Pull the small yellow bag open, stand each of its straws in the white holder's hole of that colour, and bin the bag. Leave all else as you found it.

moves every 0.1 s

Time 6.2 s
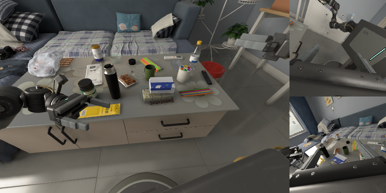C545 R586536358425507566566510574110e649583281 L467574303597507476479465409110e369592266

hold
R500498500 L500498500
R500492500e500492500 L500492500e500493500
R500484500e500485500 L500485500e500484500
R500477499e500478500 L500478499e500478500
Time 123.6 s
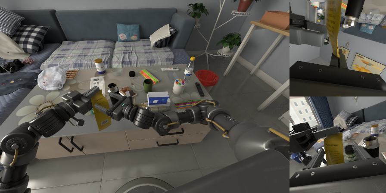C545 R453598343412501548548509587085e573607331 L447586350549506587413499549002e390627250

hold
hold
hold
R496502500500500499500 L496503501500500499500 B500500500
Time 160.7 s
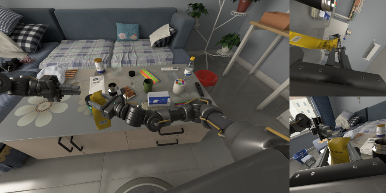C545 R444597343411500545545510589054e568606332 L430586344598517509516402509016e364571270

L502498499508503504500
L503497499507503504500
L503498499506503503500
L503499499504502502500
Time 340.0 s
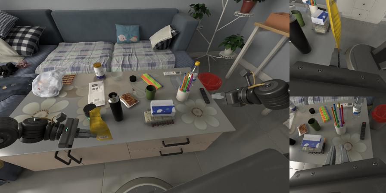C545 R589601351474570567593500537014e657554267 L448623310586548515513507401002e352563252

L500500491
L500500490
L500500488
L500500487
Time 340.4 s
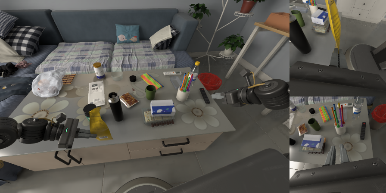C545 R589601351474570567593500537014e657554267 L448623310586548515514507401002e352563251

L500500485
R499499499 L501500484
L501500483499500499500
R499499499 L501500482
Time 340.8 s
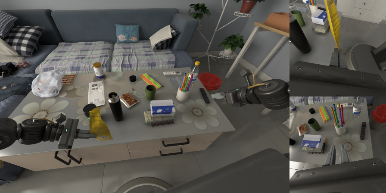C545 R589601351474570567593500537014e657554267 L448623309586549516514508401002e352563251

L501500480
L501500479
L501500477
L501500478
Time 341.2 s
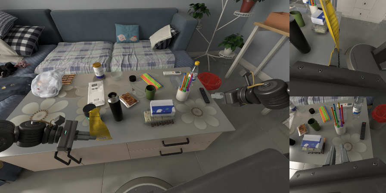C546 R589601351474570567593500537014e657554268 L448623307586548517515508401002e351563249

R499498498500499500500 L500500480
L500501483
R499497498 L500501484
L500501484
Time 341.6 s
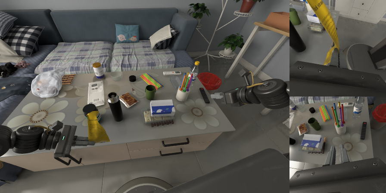C546 R589602351473570566593500538014e657554268 L448624301586548515514506401002e350564246

L500496496
L500495500
R501497497
L501496503
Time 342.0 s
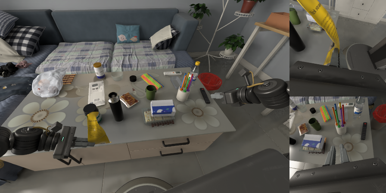C545 R589601351473570566593500538014e657554268 L448624300586548515514505401002e350564245

R502498497500501500500
R502498497 L502498502
L501498501
L501498500501501500500
L501498500
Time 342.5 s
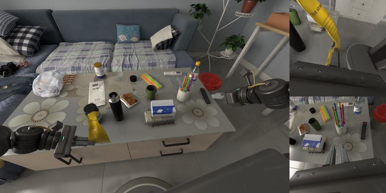C545 R589601350474570566593500537014e657554267 L448623301586548515514506401002e350564246

R501499498
hold
hold
L498500498
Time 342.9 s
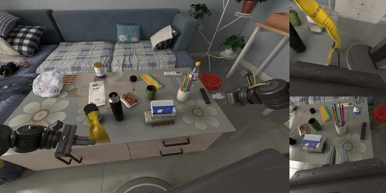C545 R590601350474570566593500537014e657554267 L449623302587548515513507401002e350564246

L496500497
L494500496
L491499495
L489499494
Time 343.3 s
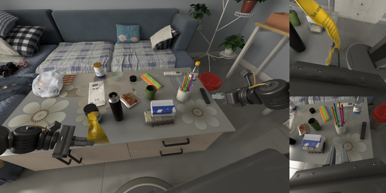C545 R590601350474570566593500537014e657554267 L447623300587548514513507401002e350563245

R499499499 L488499494
L486498493e495492487
R498498499 L487498493500499500500
R497498500 L485497492
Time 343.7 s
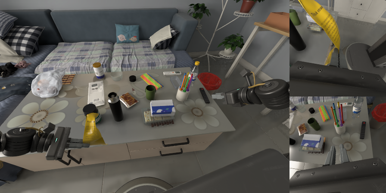C546 R590601350474570566593500537014e657554267 L443622298587548515513506401002e348561241

L485497492
R498497499 L488497491
R498498499 L490498492500500500500
R499499499 L491498494
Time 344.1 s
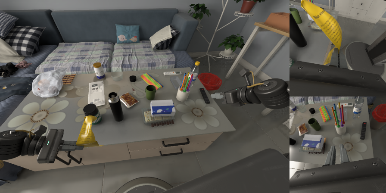C545 R589601351474570566593500537014e657554268 L438621296586548515514506401002e346560236

L490498494
R501498498 L491498495
L491498494
L491497494
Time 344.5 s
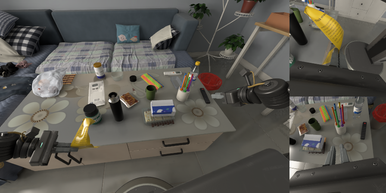C545 R589601351474570566593500537014e657554268 L434620294586548515514506401002e345559231

R500499498 L491498494
L490497494
L489497494
R500498498 L489497494
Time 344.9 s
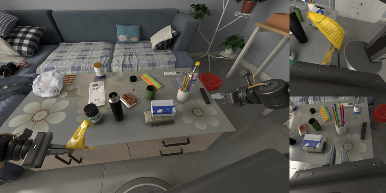C545 R589601351474570566593500537014e657554268 L430619292586548515514506401002e345558227

L491498495
R501499499 L490498495
L492498495
L492498495
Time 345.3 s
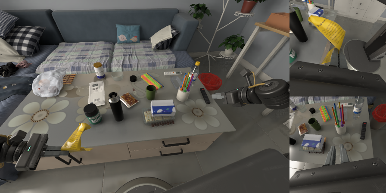C545 R590601350474570566593500537014e657554267 L427619290586548515514506401002e345557224

R499499499 L491498496
L494499496
hold
hold
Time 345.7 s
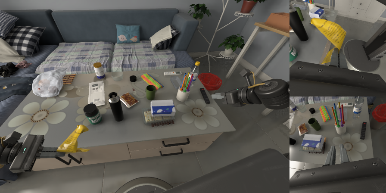C545 R589601351474570566593500537014e657554268 L425618289586548515514506401002e344557221

hold
R500499500
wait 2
R500499500 L500499500
R499499501 L499499502 B498500500
R498499503 L498499504 B496500500
R498499506 L498499507 B493500500
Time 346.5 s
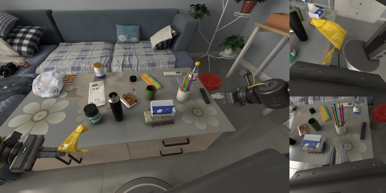C545 R589601351474570566593500537014e657554268 L425618289587548515514506401002e344557222

R497499508 L497500510 B490500500
R496499510 L497500511 B486500500
R495499512 L496500513 B482500500
R494499514 L496499515 B478500500
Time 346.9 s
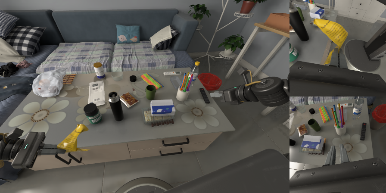C545 R589601354474570566593500536014e656553272 L424619292587548515514506401002e345557224

R494499516 L496499517 B474500500
R493500518 L495499519 B468500501
R493500520 L494499522 B463500501
R490500524 L493499526e503495521 B456500501
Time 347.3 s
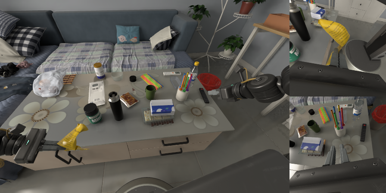C545 R588601359474570566593500536014e655553277 L422619296587548514513505401002e345557228

R488499527 L493499529 B450500501
R486499531 L491499535 B443500501
R484499535 L490499539 B436500501
R482500533 L491499539 B430500502
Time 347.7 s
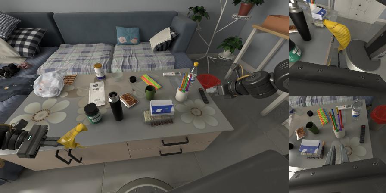C545 R588601366476570567594499534014e654553284 L420619303587547514513505401002e346557236

R481501531 L493499537 B424500502
R483503528 L494500533 B419499502
R499506506499500500500 L500504506499500500500 B500500500
hold
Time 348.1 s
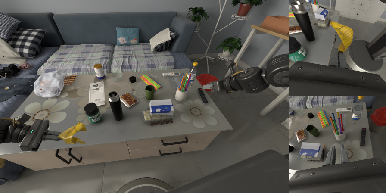C544 R585600372475569568594499535014e651552291 L418618309587548515514506401002e346557241

L503506496
hold
hold
R503509500 L500507498
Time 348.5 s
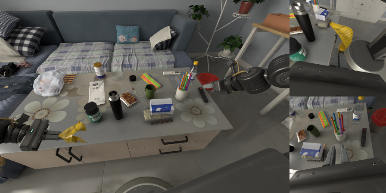C545 R585600369475569568594499535014e653552287 L419618306587548515514506401002e346556237

R503508500 L500507499
hold
R503506500
hold
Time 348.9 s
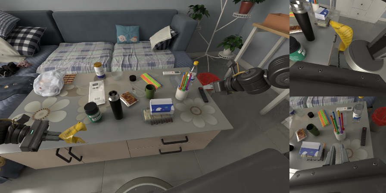C545 R586601369475570567594499535014e653552286 L419619305587548515514505401002e346557236

R500502503 L500501502500500500500 B500500500
hold
hold
hold
hold
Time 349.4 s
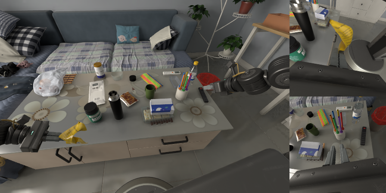C545 R586602368475570567594500535014e653552286 L419620305587548515514505401002e346557236

L498498503
L496498504
L493498505
L489498506499499500500
R499500502500500500500 L486498506
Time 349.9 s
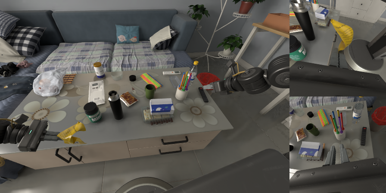C545 R586601368475570567594500535014e653552286 L417619306587548514514505401002e346556236

L484498505500498501500
L482499506500498501500
L481500505
L480500506499498500500
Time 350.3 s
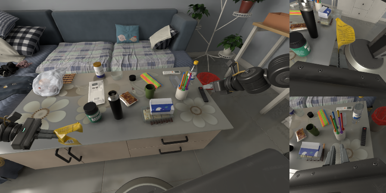C545 R586601368475570567594500535014e652552286 L410618307586548516516505401002e346555234

L481501505
L481501505499499501500
L480501505
R501500499 L482500505500499500500
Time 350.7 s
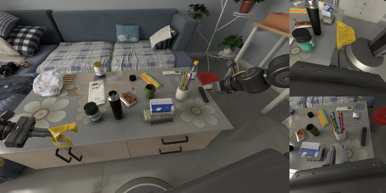C545 R586601368475570567594500535014e652552286 L402618309585549517517504402002e346554235

L481500505500499500500
L479500506499498500500
L481500505
L480500505499499501500
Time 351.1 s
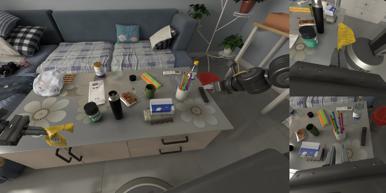C545 R586601368475570567594500535014e652552285 L395618311585549518519503402002e346554237

L478500506500498501500
L475500508
L472499509500497501500
L480500505499499500500
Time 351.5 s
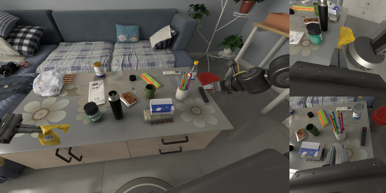C545 R586601368475570567594500535014e653552285 L386617313584550520521503402002e347552239

R500501500 L483500504
L483499504499499501500
L482500505
L482500505
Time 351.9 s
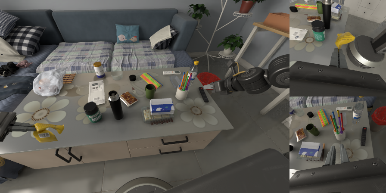C545 R586601368475570567594500535014e653552285 L379617315583551520523502403002e348551242

L482499504500499500500
L482499504
L481499505499498500500
L481500506
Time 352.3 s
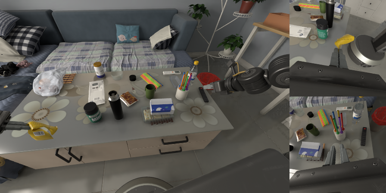C545 R586601368475570567594500535014e653552285 L371617317583551521524501403002e350550247

L481499505499499501500
L482499504500499501500
L482499504
L482500505499499500500
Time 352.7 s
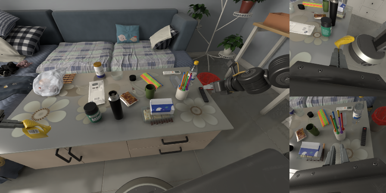C545 R586601368475570567594500535014e653552285 L363617319582552522526501403002e352550252

L481500505499498501500
L482500505
L481499505
L483500505500499500500e505509510
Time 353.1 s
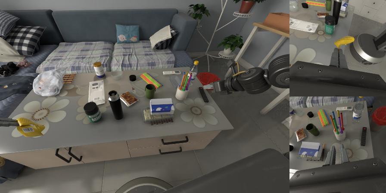C545 R586601368475570567594500535014e653552285 L355616321582553523527500404002e355552259

L486500504
L491500501499499500500
hold
hold
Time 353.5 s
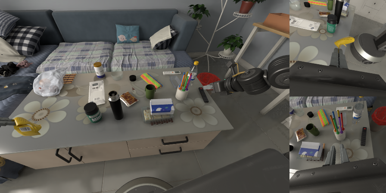C545 R586602368475570567594500535014e653552285 L352617322581553524528499404002e356555261

hold
hold
hold
hold
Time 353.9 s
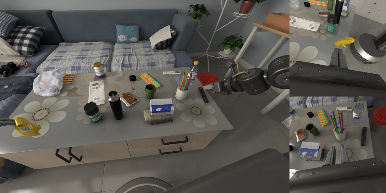C545 R586602368475570567594500535014e653552285 L352617322581553524528499404002e356555261

hold
hold
hold
hold
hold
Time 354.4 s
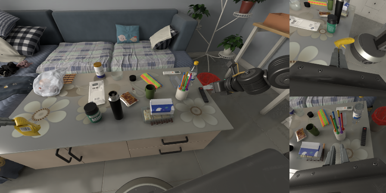C545 R586602368475570567594500535014e653552285 L352617322581553524528499404002e356555261

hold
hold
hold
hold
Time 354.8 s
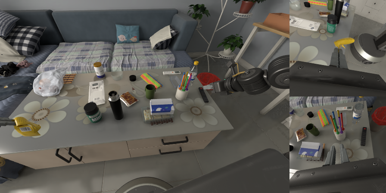C545 R586602368475570567594500535014e653552285 L352617322581553524528499404002e356555261

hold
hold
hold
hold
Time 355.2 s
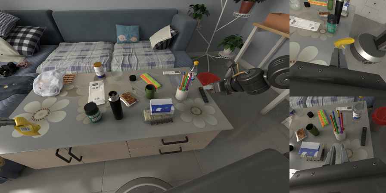C545 R586602368475570567594500535014e653552285 L352617322581553524528499404002e356555261

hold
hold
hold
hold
